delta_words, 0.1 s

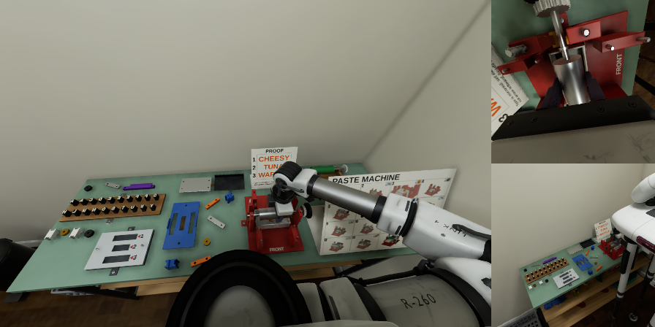R 119 579 285, 1 100 0, 9 0 -100, 43. Base. Camera 656, 0 73 68, 100 0 0

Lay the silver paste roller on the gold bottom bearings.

R down 2 tipaway 0 close 9 B500500500
